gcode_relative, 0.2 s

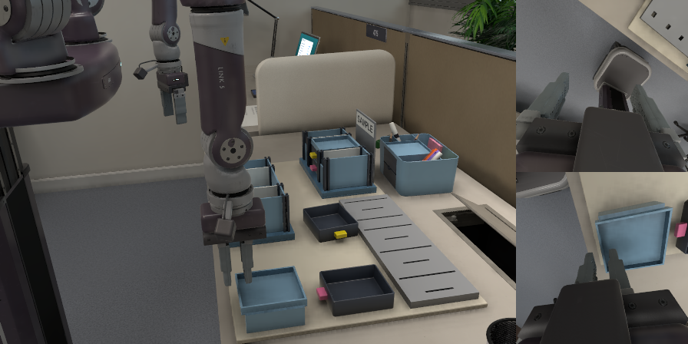R 332 -338 89, 0 0 -100, 100 -1 0, 22. L 241 339 177, -1 -1 -100, 34 -94 0, 94. Base. Camera 289 -984 534, 12 91 -39, 99 -16 -5

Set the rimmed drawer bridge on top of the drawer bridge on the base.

T1 G91 G1 X-0.2 Y0.1 Z-2.0
T2 G91 G1 X0.5 Y-0.3 Z0.0
